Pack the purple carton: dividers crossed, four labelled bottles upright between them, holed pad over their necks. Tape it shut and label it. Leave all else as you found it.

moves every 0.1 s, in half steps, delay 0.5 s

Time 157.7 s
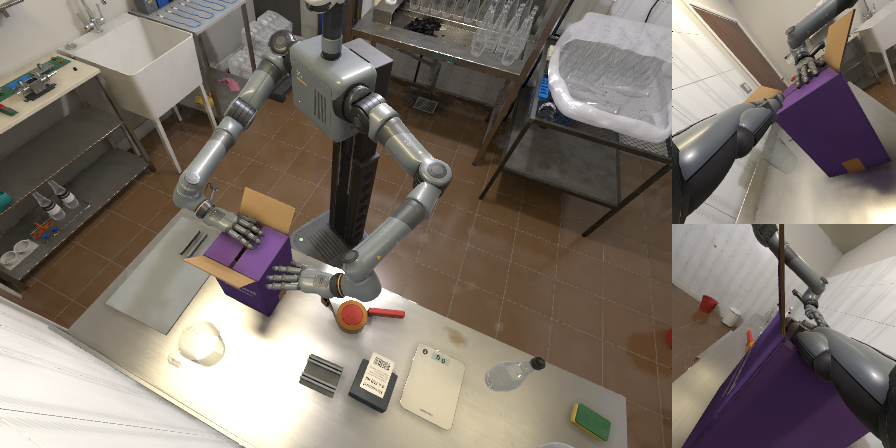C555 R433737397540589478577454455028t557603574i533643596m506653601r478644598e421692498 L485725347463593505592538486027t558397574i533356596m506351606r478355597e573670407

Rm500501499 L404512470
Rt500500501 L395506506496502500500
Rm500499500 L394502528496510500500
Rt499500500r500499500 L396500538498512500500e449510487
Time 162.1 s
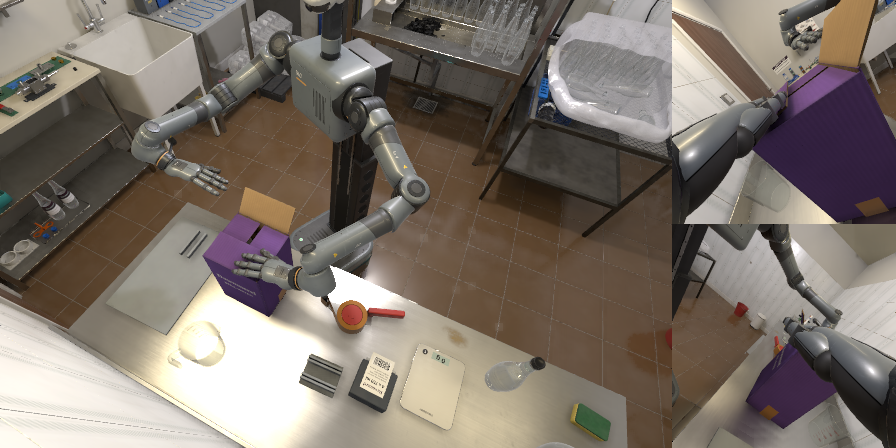C555 R398724441535593486587463468028t558603574i533641599m506653602r478642600e401695525 L458731360464592512588538472028t561398574i533357596m506348603r478355597e560681402

R572500434500504498500 Lt499500500m500498496
R539496420500512498500 Lm500498495
R509494416498518500500 Lt499500500
R485492417498524500500r500503497 Lt501500500m500498496
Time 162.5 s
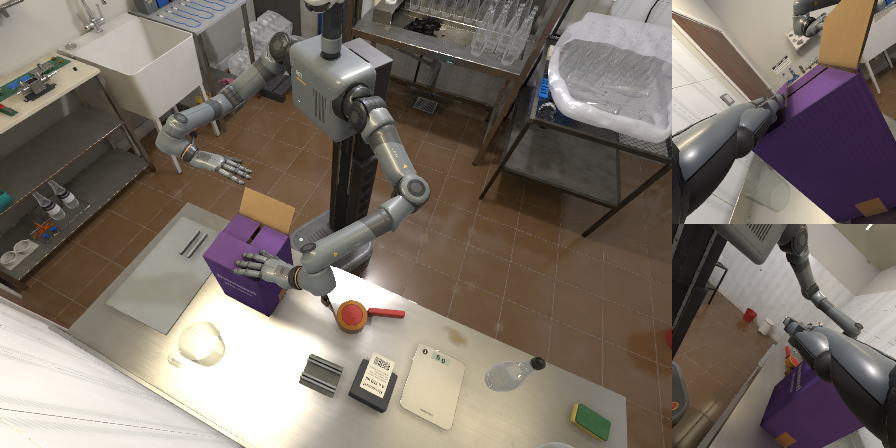C555 R416726450535593489589463473027t558603574i533640600m506653602r478643599e404706539 L458731360464592512588538472027t557397574i533357596m506349604r478355597e560681402

R476498424498530500500r500502497 Lt499500500m500499499
R482510437500536500500 Lt501500500i500501502m500502503
R491520451500538500500r500501498 Lt501501500m500501502
R496524462500538498500r500501498e509518519 Lt502501500
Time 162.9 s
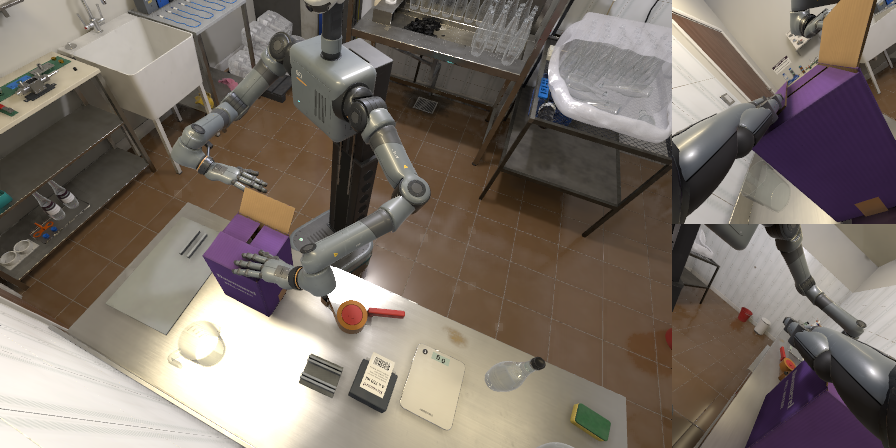C555 R429725435535593488587463469027t558603574i533640600m506653602r478643599e408707531 L458731360464592512588538472027t556396574i533357596m506348602r478355597e560681402

R498528466500540498500 Lt502501500i500502503
R498528468500540498500r500499501 Lt501500500i500503504
R500524468498540498500r500497503 Li499504504
R502520466498540498500r500497504 Lt501500500i500501501
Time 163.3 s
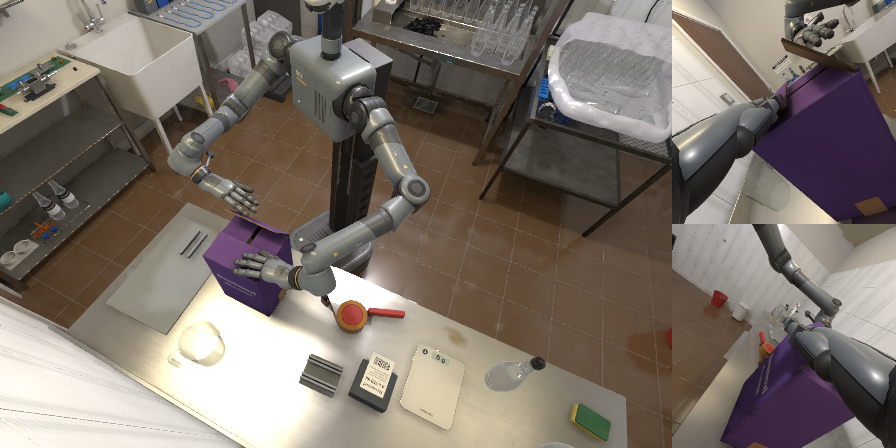C555 R426726420531593480578463450027t558603574i533640600m506653602r478644597e410705523 L458731360464592512588538472027t556396574i533356596m506347601r478355597e560681402

R502518466498538498500m500501499r500496505 Lt502501500i500503503
R502518468498536498500m500501499 Lt502501500i500501500
R502518472500532498500 Lt502501500
R501516476500526498500i500501498m500499501 Lt502501500
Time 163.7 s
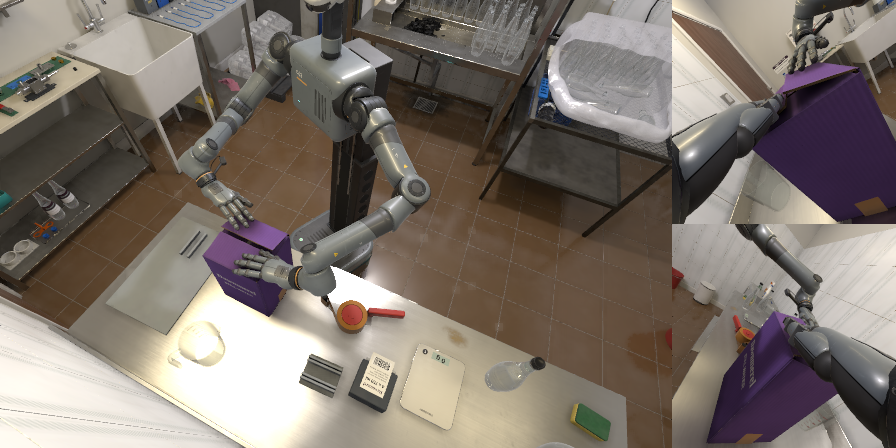C555 R426731413526592470561461431028t558603574i533640600m506653601r478647593e412710526 L458731360464592512588538472027t557396574i533357597m506347601r478355597e560681402

R499514484502518500500i500501498m500499500 Lt501500500i500501501
Ri500501498m500499501 Li500502502
Ri500501498m500499501r500498502
Ri500501497m500498503 Lt499500500
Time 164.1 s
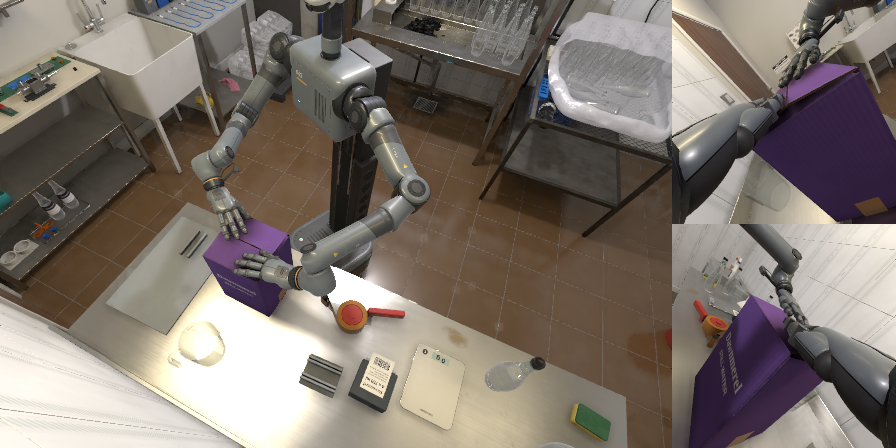C555 R426733405518591462540458419029t558603574i533642597m506655599r478644597e418715528 L458731360464592512588538472028t558397574i533357596m506347601r478355597e560681402

R498508500i500501497m500497503 Lt499500500i500502502
Ri500501497r500498503 L506498496
Ri500500496 L520492495500498500500
Ri500501496m500498502 L541484492500494500500i500501502
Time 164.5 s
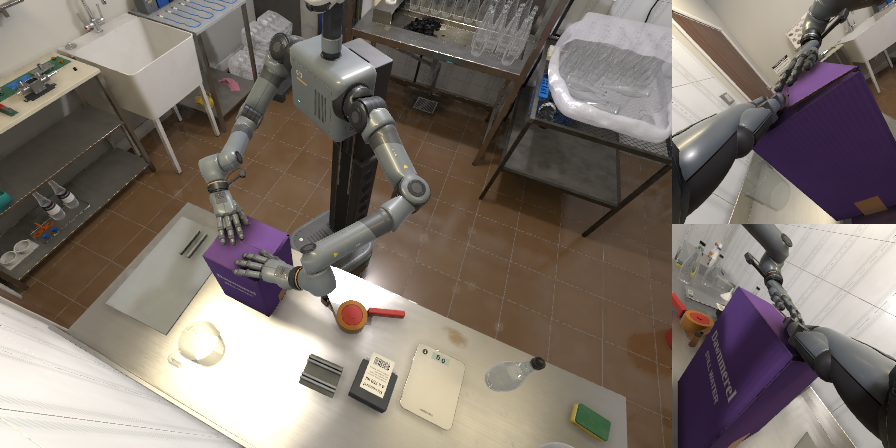C555 R426734402515590459531456416029t558603574i533642597m506655599r478644597e421718528 L458731359464593512588538472028t559397574i533358596m506347601r478355597e560681402

Rm500498503r500499501 L563474492500488500500i500498499
R500508502i500500497m500497503e480488505 L558476493500488500500e547454517
Ri500499499m500498503e445464513 L528488498
R500508500504500500500i500499501r500500501e425440514
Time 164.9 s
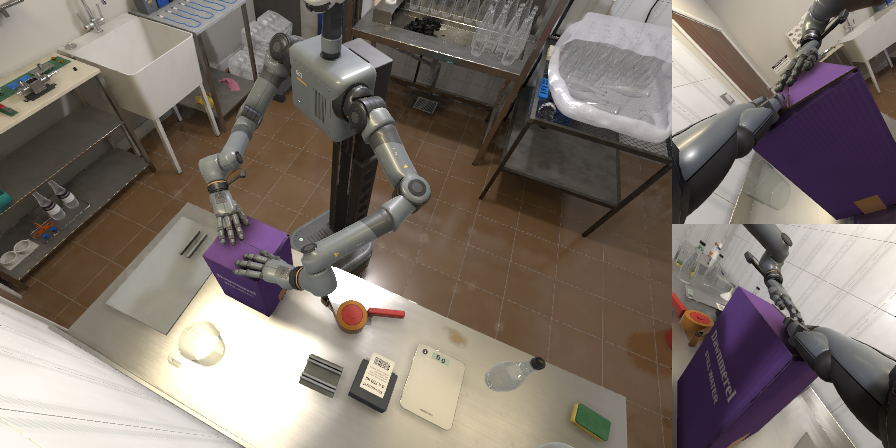C555 R426734402515590459531456416029t558603574i533643597m506653601r478643598e421718528 L459731359464593512588538472027t558397574i533359597m506347601r478355597e560681402

Ri500498503e423426510
Ri500498504m500497503r500500501e430420504
R500508502i500497505m500498502r500499500e438416496
R502508502e448414491
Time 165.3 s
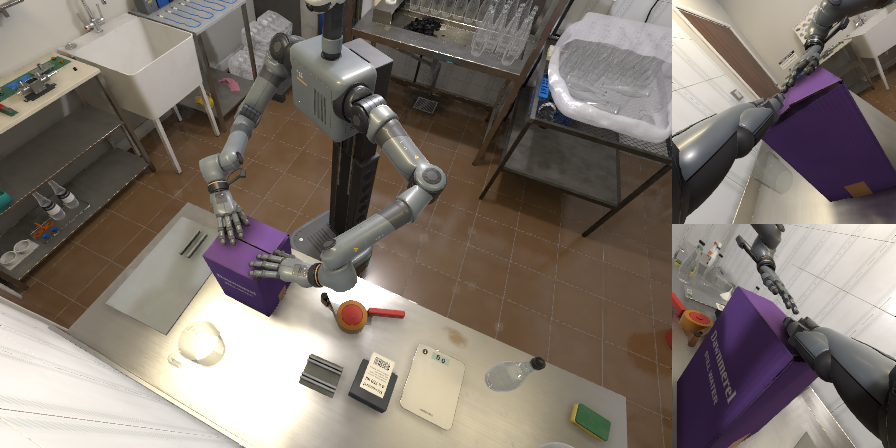C555 R426734402514590459530456415030t558603574i534645590m506653601r478643598e420717528 L471726358463593508590538478028t558397574i533357597m506347601r478355597e570673406

Ri499497505m500497503e459416486
Ri500497505r500501498e469422482
Re479430481
R500510504i500497505r500502497e485438483
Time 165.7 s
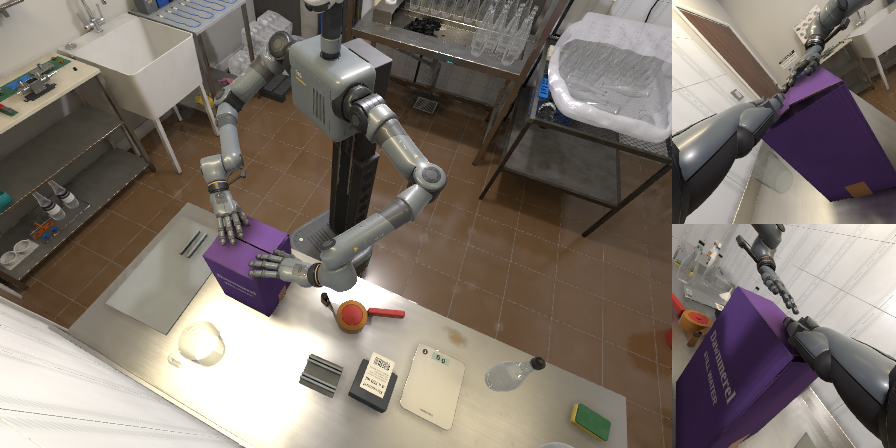C555 R426734402514590458530456416030t558603574i534645590m506653601r478644598e404703531 L470726358463593509590538478028t558397574i533357597m506347601r478355597e570672406

Re491452483 L502502500
Ri499497505r500502496e495462486
Ri499496505r500502496
Rm500499502r500502496
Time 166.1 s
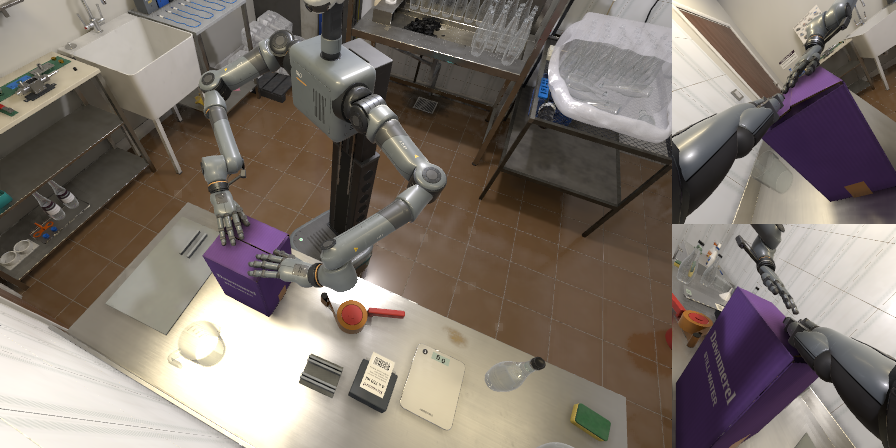C555 R426734402514590458530456416029t558603574i534644594m506652602r478643599e395686528 L470726358463593509590538478028t558397574i533357597m506347601r478355597e570673406

Ri500498503r500502495e501484488
R500508502504500500500m500499501
Rm500499501r500504493
Rm500498502r500501500 L500500498
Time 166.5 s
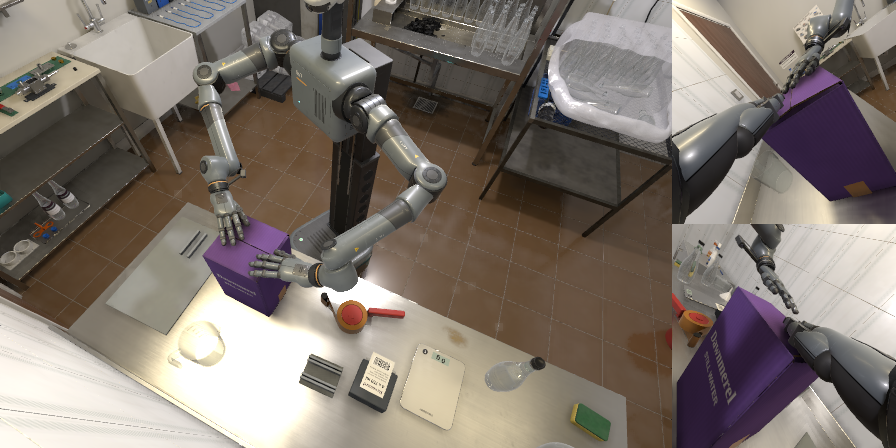C555 R426734402514590458530456415028t558603574i533644596m506652602r478643599e393676526 L471726358463593509590538478028t558397574i533357597m506347601r478355597e570673406

R510508499504506500500r500498504 L528492498500494500500
R522510493504514502500r500497504e506516492 L566482500500486500500
R539510490502524502500i500497503m500497503r500498502e513526489 L590478505500480500500e571470548
R553510483500532502500m500497503 L596478508500478500500e574502566
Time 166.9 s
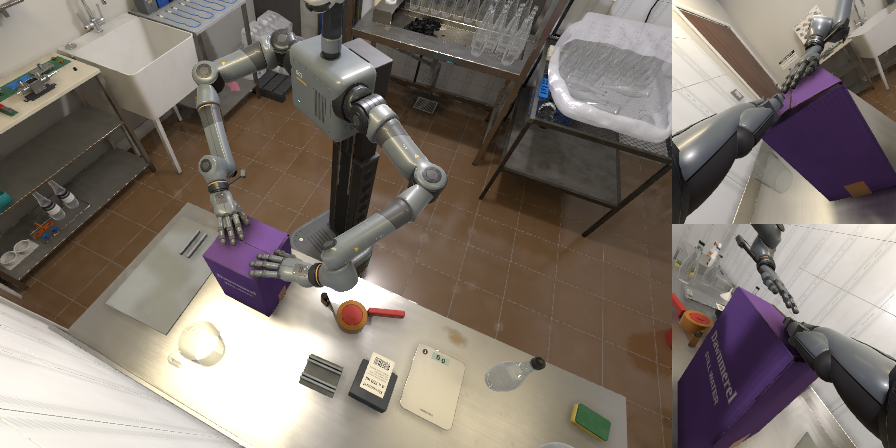C555 R426734402515590459530456415029t558603574i533643597m506654601r478644595e393674525 L471726358463593509590538478028t558397574i533357597m506347601r478355597e570672406

R559512477502536500500 L600482506500476500500e574512576
R559514477502538500500i500497502m500498502 L600484510502474498500
R559512477500538502500 L597486518502470498500e565512592
R559512479500536502500e547542455 L595490526500468500500e560536608
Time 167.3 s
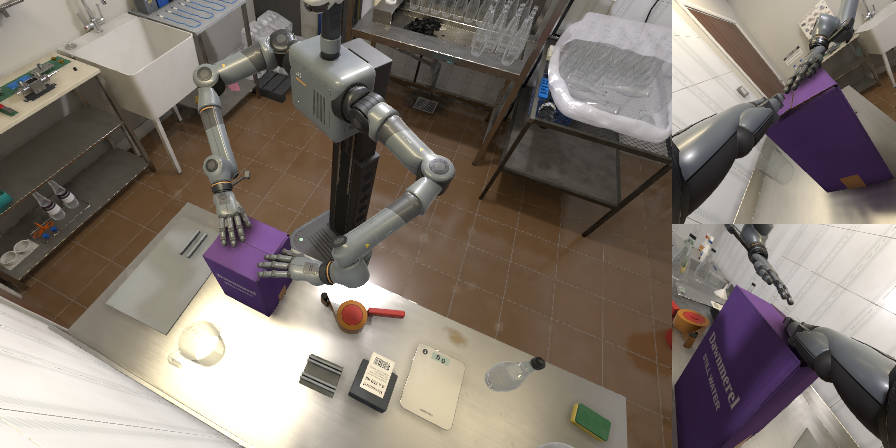C555 R428735401511590458524456413029t558603574i533643596m506654601r478644597e394677525 L479724358463593506591538484028t558397574i533357597m506347601r478355597e575668409

R559512481502536502500t500501500m500498502e555534447 L588492531500468500500e547548613
R559514479502538502500e562526442 L580496533500468498500e532546610
R553516481502532502500t500501500m500498503e557516445 L563500526500474498500e519540591
R541516484502524502500t502499500e549512457 L543502517502482500500e506534564
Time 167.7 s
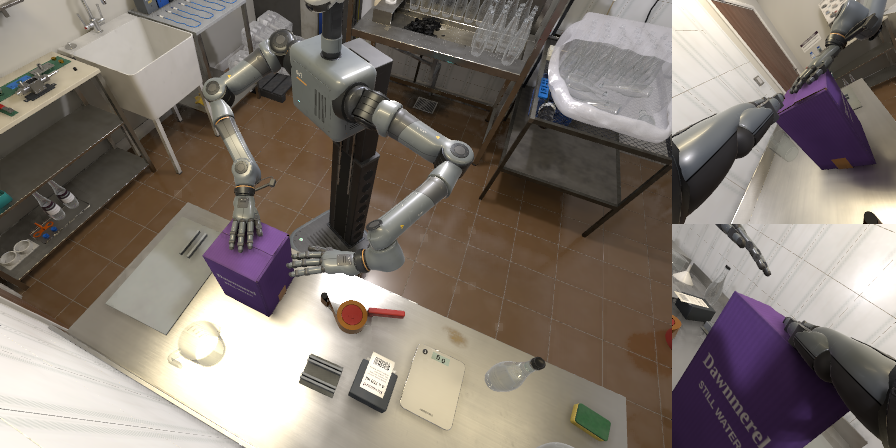C555 R440736396500589454499454411028t558603574i533642597m506652602r478644597e399687521 L501719360462593499593538502028t558397574i533357597m506347601r478355597e591668425

R525516489504516502500t503498501i500499502m500499502 L522502507502490500500e502522538
R510514495t500500501m500499501 L506504500e499512514
Rt501499501m500500501
Ri500498502 L500502496500500500500
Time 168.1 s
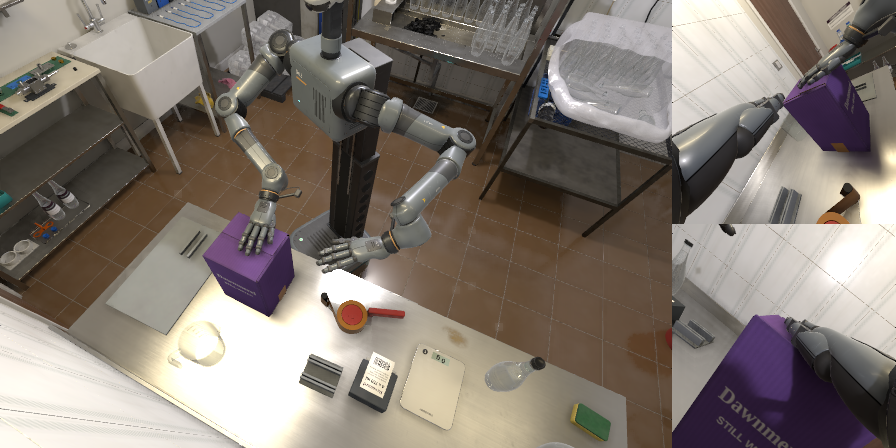C555 R452736392489588454475452416026t556604574i533641597m506652602r478644597e411696511 L519718367464593490589537524028t558397574i533357597m506347601r478355597e602677449

Rt504498500i500499501
Rt505498500m500500499
Rm500499500
Rt504499500m500500499
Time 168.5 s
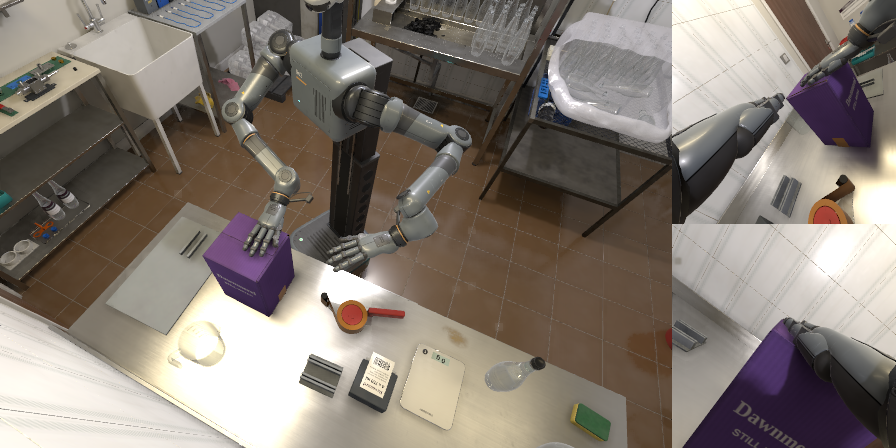C555 R456736391484588454467452419026t556604574i533641598m506652603r478644597e417697505 L523718369465593488588538530028t558397574i533357597m506347601r478355597e603682458

Rt504499499m500499500 Lt512509505i499505506m500503503r500501501
Rt505499499i500500501m500499501 Lt523535522i498513513m500514512r501507507
Lt512566540i497528523m500528519r502516514
Rt504498500m500499502 Lt477588546i497528520m500531518r503528520
Ri499497503 Lt441586530m500530512r503529517
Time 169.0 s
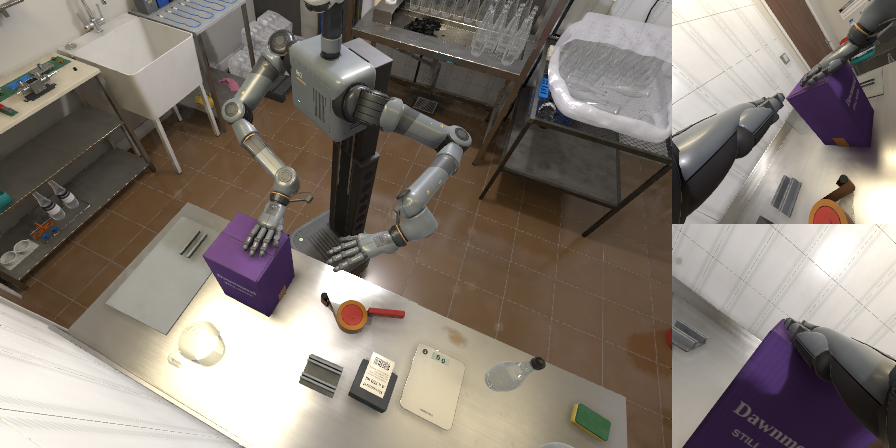C555 R456736391484588455467452419027t556604574i533641598m506652602r478644597e417697505 L523718369465593488588538530028t558397574i533357597m506347601r478355597e603682458

Ri499496504r500499501 Lt446558512i499513507m500521506r502521510
Rt503499500m500500501 Lt469529499r501512504
Ri500500499r500500501 Lt487512497
Rt502499501m500501500 Lt494505498r500502501
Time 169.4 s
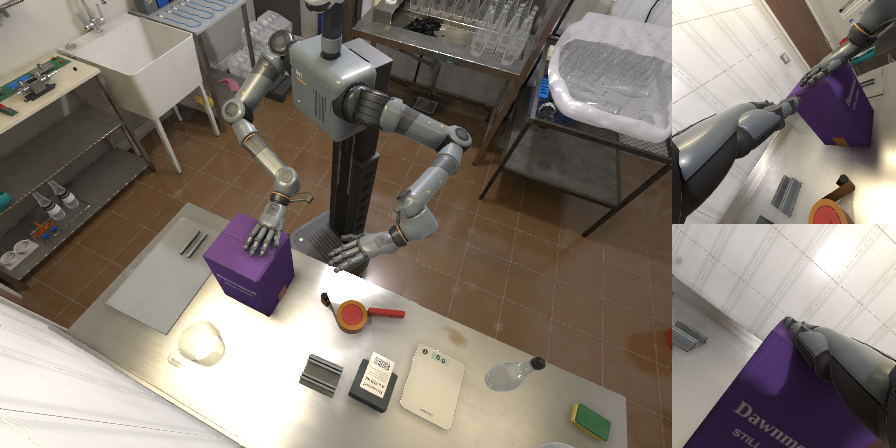C555 R456736391484588455467452419028t558604573i533643597m506652601r478645596e417697505 L523718369464593488588538530044t579425593i532370609m506360612r479362603e603682458

hold
Ri500499501m500496503r500498502
Ri500499502m500500499r500497503 L498502498
Ri500500501m500496503 Lt499500500
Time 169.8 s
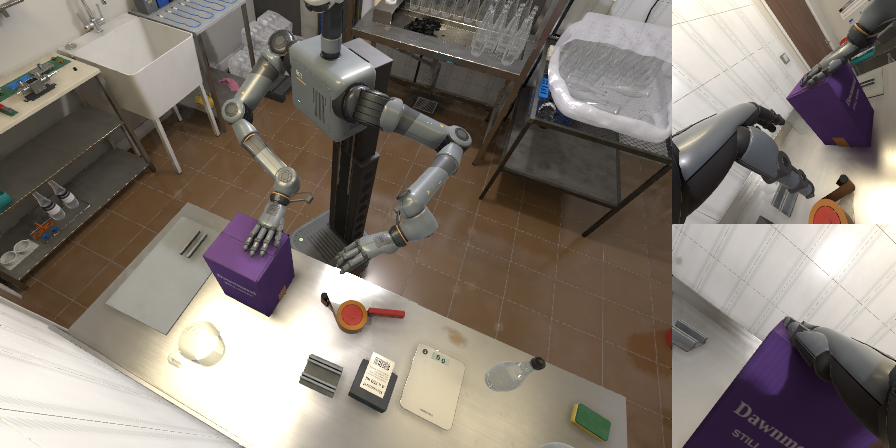C555 R456736391484588455468452418028t559603574i533642598m506652602r478644597e417697505 L523718369465593488588538530096t523508624i529393623m506391624r482391620e603682458

Ri500501500m500501497r500500499
Rt501500500m500502497 L504504494500498500500
Rm500502496r500501498 L513508487500494498500e498510504
Ri500501498m500501496r500501499 L523516479500488496500e494522508
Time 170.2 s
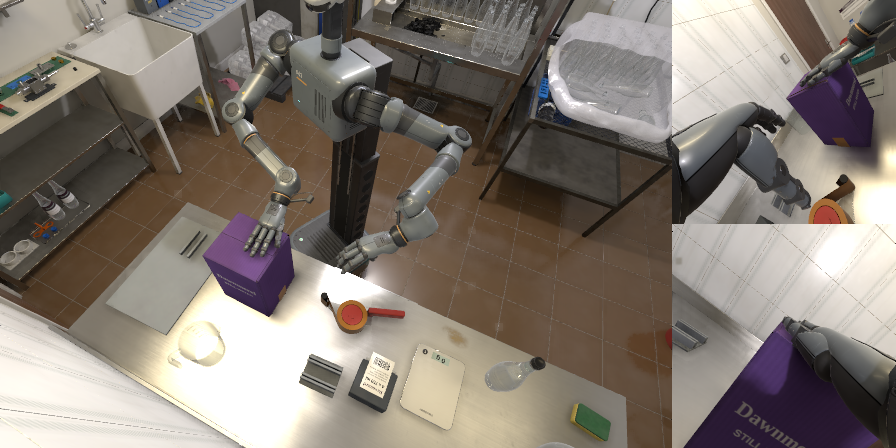C555 R456736391484588455468452419028t559603574i533642596m506653602r478645597e418697505 L524718369464593488588538530096t518513622i529394623m506393625r482393621e603682458

Rt501499500m500501496 L532524472500482494500e489532511
Rt500499500i500500499m500498500 L540530466502474494500e485540515
Rt499500500i500499500m500500498r500499502 L546538463502470494500e481550517
Ri500500499m500500501 L552546461502466492500e475556519
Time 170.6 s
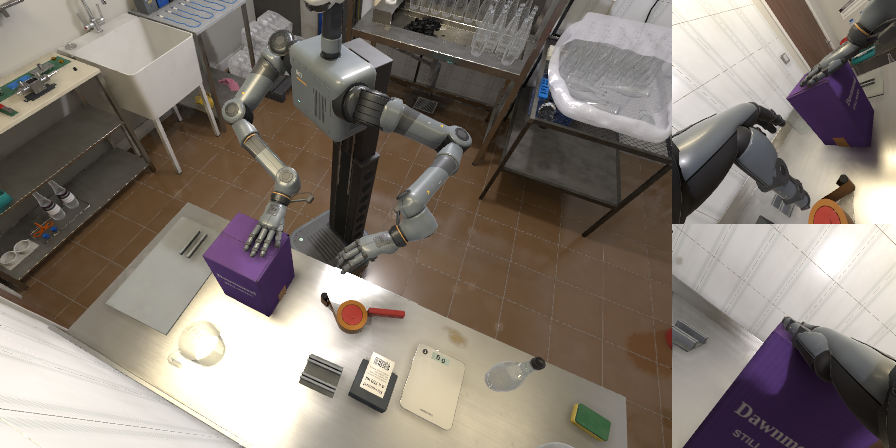C555 R456736390484588455468452418028t560603574i533643597m506652603r478644597e418697505 L524718369465593487587538531096t517513622i529394623m506393625r482393621e603682459

Ri500499500 L556552463504462492500e467562520
Ri500500499r500499501 L554558467506458494500e461566522
Ri500499500m500499502 L548564473506456494500e455568521
Ri500501498m500500501r500499501 L539568476506456494500e447568521
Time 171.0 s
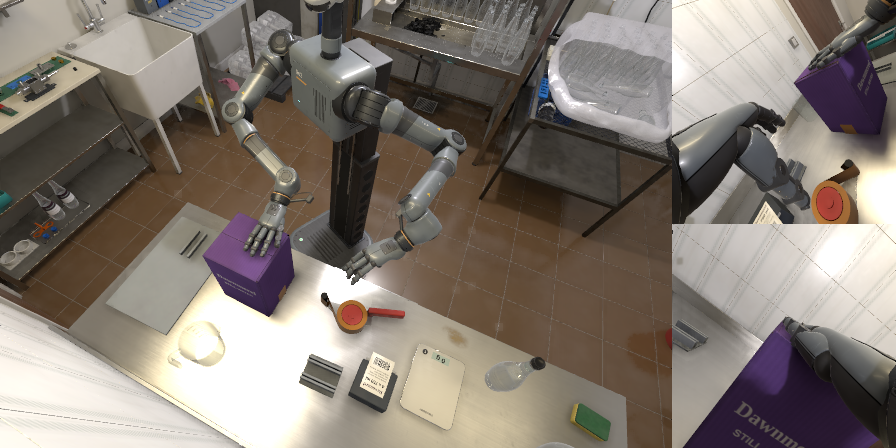C555 R456736390484588455468452418028t558603574i533643596m506653600r478645596e417697505 L531723363470594484584534543096t517513622i529394623m506393625r482393621e600689461

Ri500501498 L531570484508456494500e439566518
Ri500501497 L521570491508456494500e435564516
Rt501500500i500501497 L508568494508458494500e433558516
Ri500500497 L496562498506464496500e433550512
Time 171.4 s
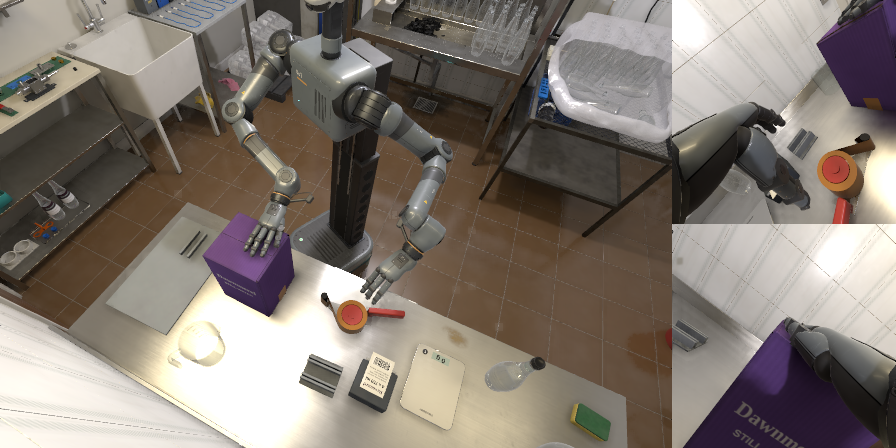C555 R456736390484588455468452418028t557603574i533643597m506653601r478645597e417697505 L543734355479596480570528566096t517513622i529394623m506393625r482393621e594702465

Ri500502495 L488554501506468496500e435542512
Rt502499500i500502494 L484546503506472496500
Ri500501497 L480538505504476498500
Ri500501501 L478530505502480498500
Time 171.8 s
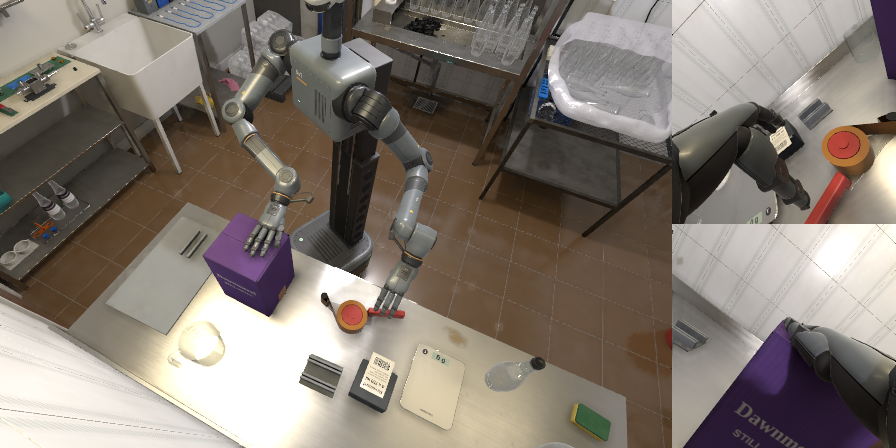C555 R456736390484588455468452418028t557603574i533643597m506653601r478645597e417697505 L550749352489598481545521587096t517513622i529394623m506393625r482393621e581716469

Rt501500500i500501501 L480522503502486498500
Ri500500502m500499501r500498502 L486514499502492498500
Rt501500501i500497504 L494508498
Rt501499501 L498504498500498500500
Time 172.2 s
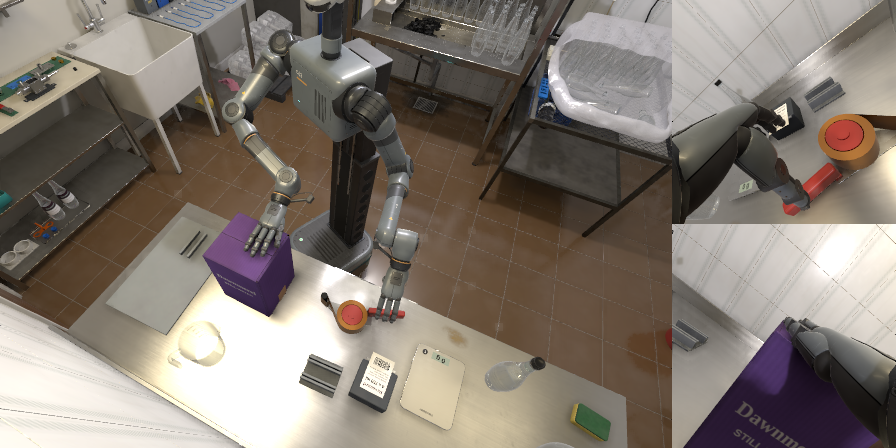C555 R457736391484588455468452418029t557604574i534644593m506653601r478645596e418697505 L548761353495599485523516596096t517513622i529394623m506393625r482393621e567726471

Rt502499501r500497502
Rt498500501
Rt500500501r500498502
Rt499500500i500499501m500499502r500497503
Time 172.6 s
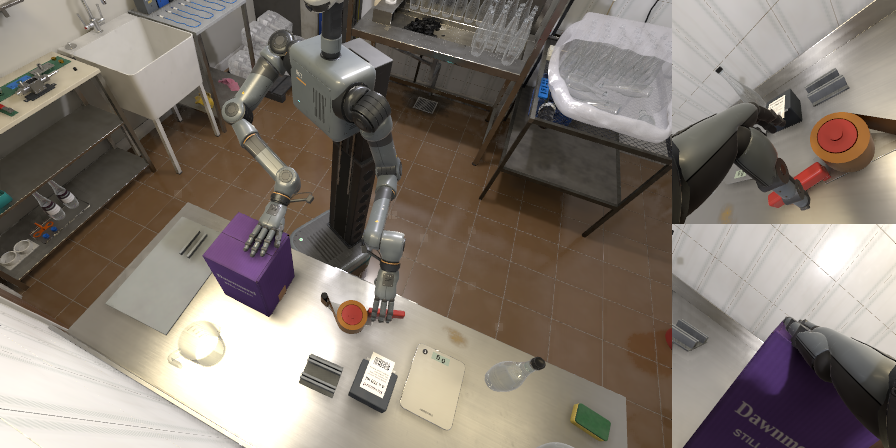C555 R457736391484588455468452418029t558604573i534646593m506654601r478645596e418697505 L544765354498599486512514598096t517513622i529394623m506393625r482393621e559729472

Rr500498503
Rt501500500i500499501r500497503 L498502500
Ri500499501m500499501r500497503
Rr500497504
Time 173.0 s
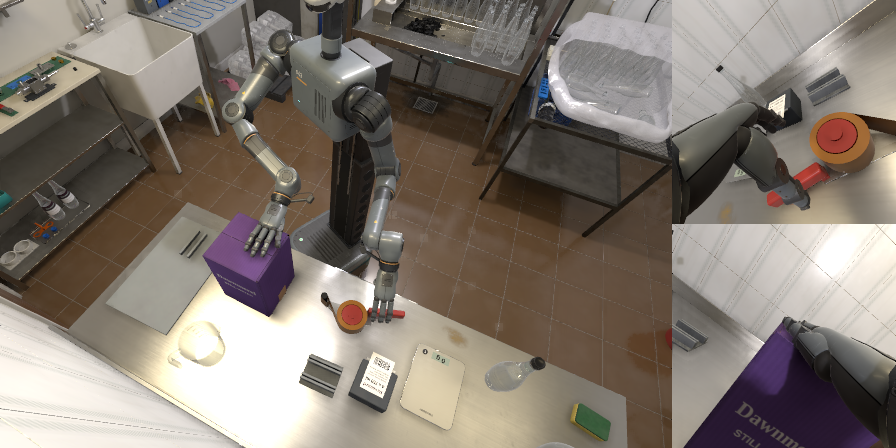C555 R457736390484588455468452418029t559603574i533643596m506653601r478644596e418697504 L544766354498599486511514598096t517513622i529394623m506393625r482393621e558730473

Rt502499500m500500499 L500500498
hold
Ri500501500r500499501
Rm500501498
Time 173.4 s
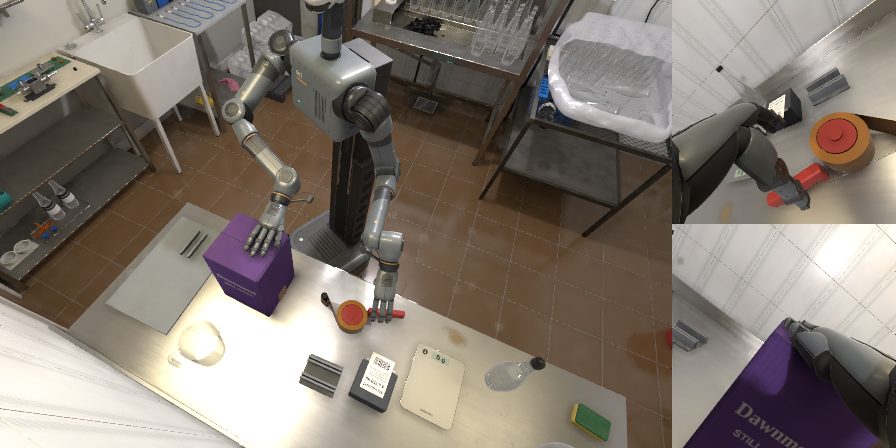C555 R457736390484588455468452418028t557603574i533643596m506653602r478644597e417697505 L544766354498599486511514598096t517513622i529394623m506393625r482393621e558730473

Rt502500500m500501497r500501500
Ri500500499m500501497
Ri500501498m500501497
Rt501499500i500501499m500501496r500499501
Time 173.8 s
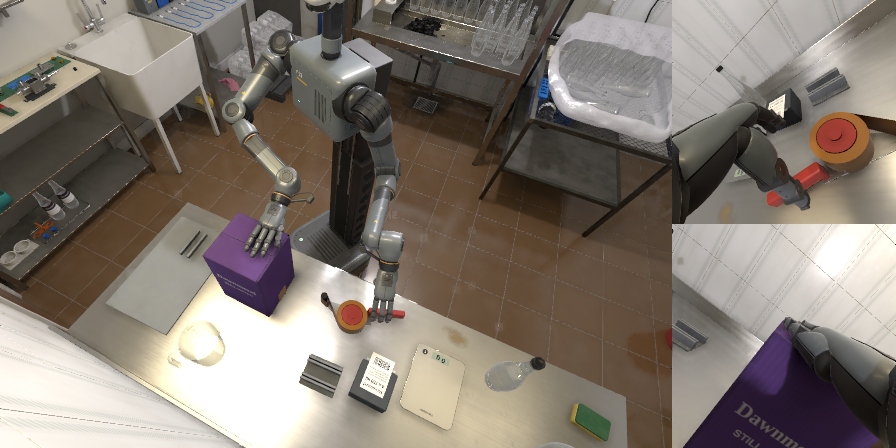C555 R457736390484588455468452418027t557603574i533642597m506652603r478643599e418697505 L544766354498599486511514598096t517513622i529394623m506393625r482393621e558730473

Rt501500500i500500501m500502495r500498502
Ri500499501m500502495
Ri500499500m500501498r500499501
Ri500500499m500498504r500499500
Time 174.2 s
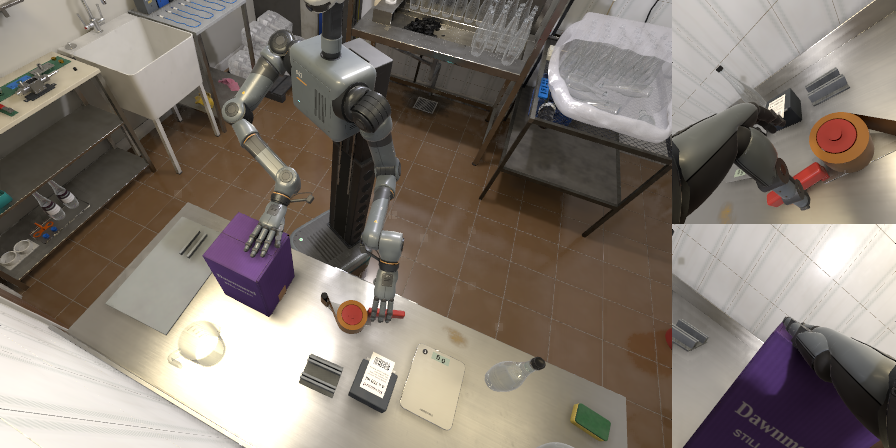C555 R457736390484588455468452418028t559603574i533643597m506652603r478644598e418697505 L544766354498599486511514598096t517513622i529394623m506393625r482393621e558730473

Ri500499500m500498504r500500499
Rt500499501i500499502r500499501
Ri500499502
hold
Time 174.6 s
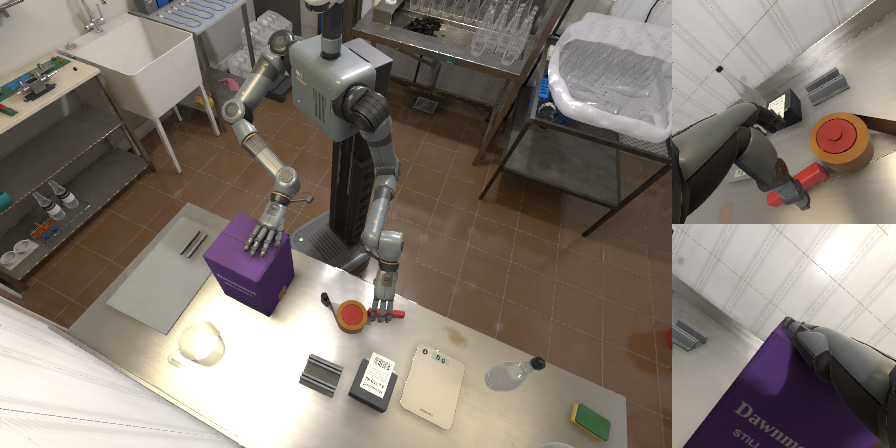C555 R456736390484588455468452418029t558603574i533643596m506654599r478644597e417697505 L544766354498599486511514598096t517513622i529394623m506393625r482393621e558730473

Rr500498502
Rt500501500
Rt502500500
Rt501500500i500499501r500498502
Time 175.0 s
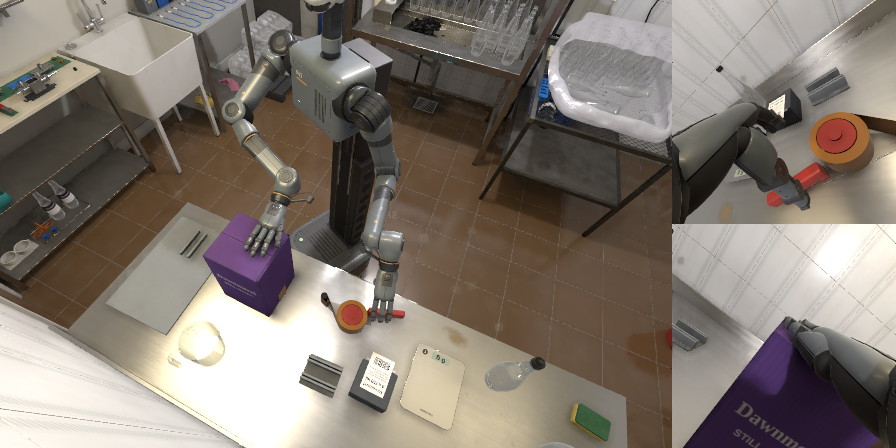C555 R457736390484588455468452418028t558603574i533643595m506653601r478645595e418697505 L544766354498599486511514598096t517513622i529394623m506393625r482393621e558730473

Rr500498503
Rt501499500
Rt502499500i500499501
Rt501499500
Ri500499501
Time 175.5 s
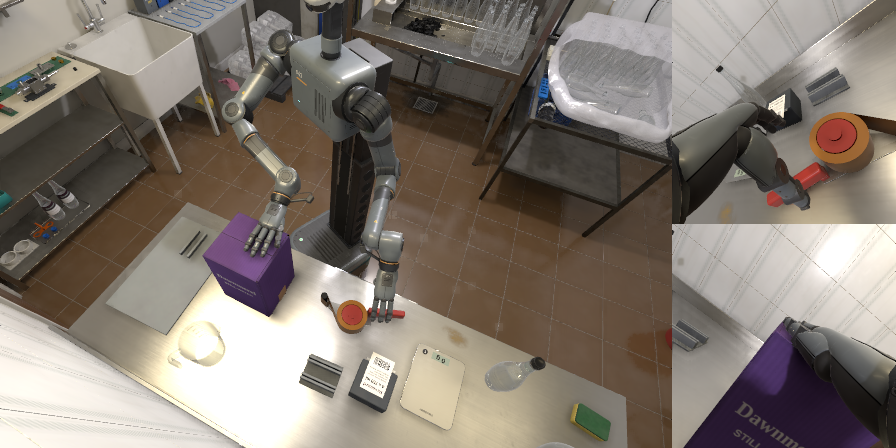C555 R457736390484588455468452418028t558603574i533643596m506653601r478644596e418697505 L544766354498599486511514598096t517513622i529394623m506393625r482393621e558730473

hold
Rt500500501i500499501r500499501
hold
hold
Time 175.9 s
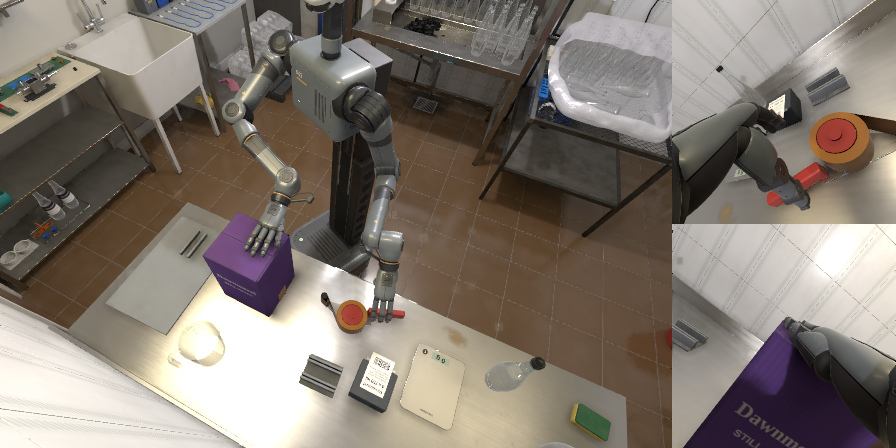C555 R457736390484588455468452418028t558603574i533643596m506653601r478644597e418697505 L544766354498599486511514598096t517513622i529394623m506393625r482393621e558730473

Rt501499500r500498502
Rt502499500
hold
hold
Rr500499501
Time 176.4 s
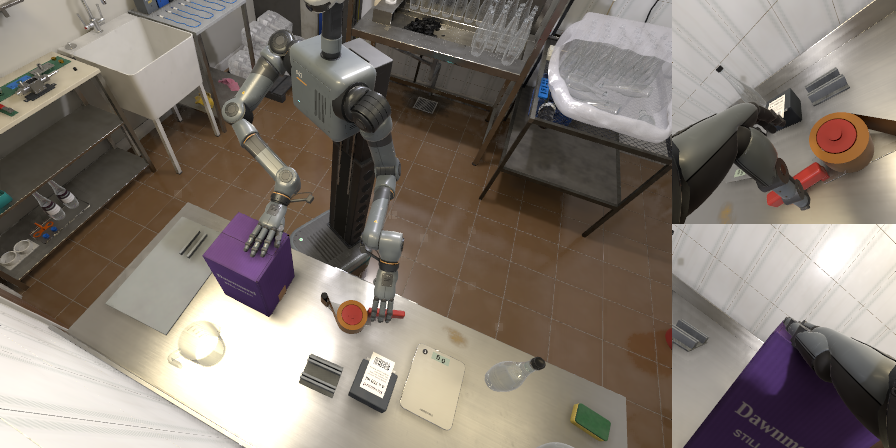C555 R457736390484588455468452418028t558603574i533642597m506653601r478644597e418697505 L544766354498599486511514598096t517513622i529394623m506393625r482393621e558730473

hold
hold
Rt502499500
Ri500500501
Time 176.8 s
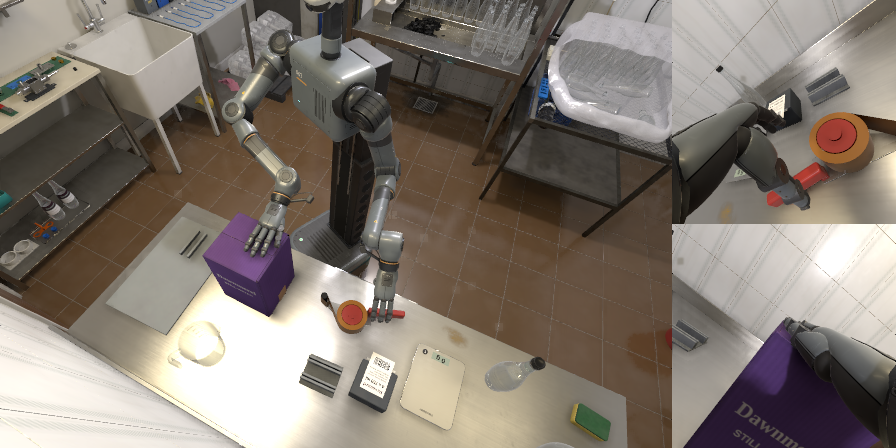C555 R457736390484588455468452418028t558603574i533642597m506653601r478644597e418697505 L544766354498599486511514598096t517513622i529394623m506393625r482393621e558730473

hold
Rt501500500
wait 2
Ri500499500
Rt501499500
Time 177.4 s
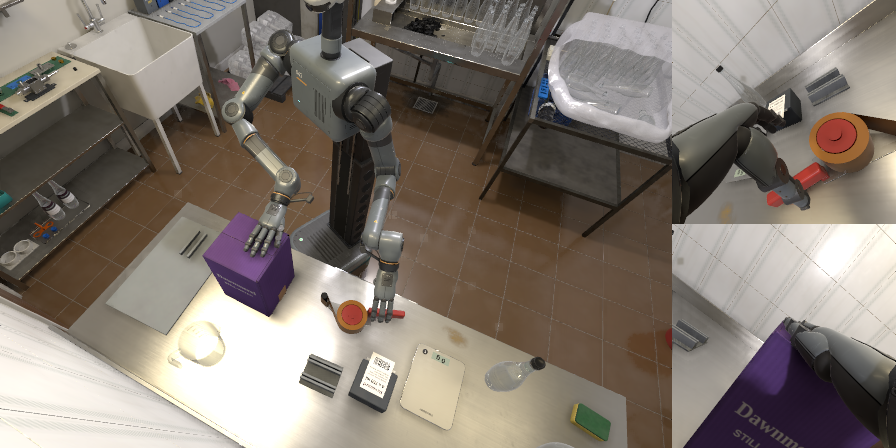C555 R457736390484588455468452418028t558603574i533643596m506653601r478644597e417697505 L544766354498599486511514598096t517513622i529394623m506393625r482393621e558730473

hold
Ri500499500
Rt501500500i500500499
Rt503499500i500501498
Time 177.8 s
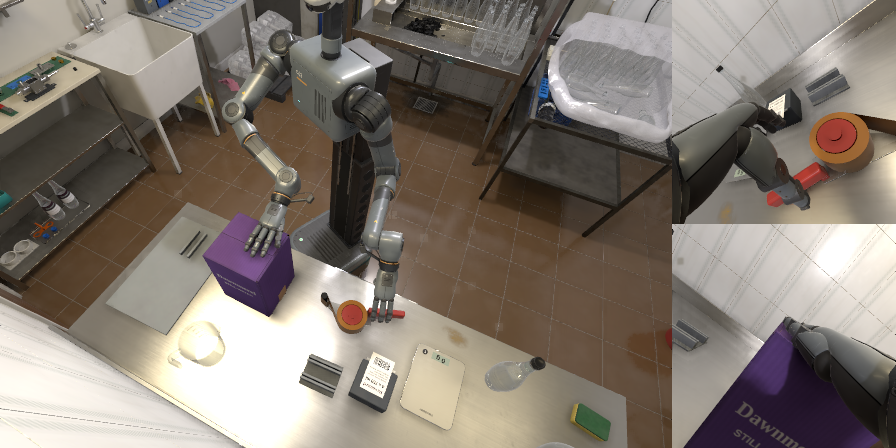C555 R457736390484588455468452418028t558603574i533643596m506653601r478644597e418697504 L544766354498599486511514598096t517513622i529394623m506393625r482393621e558730473

Rt502499500i500501498
Ri500501498
Rt500499500i500501497
Rt499500500i500501497
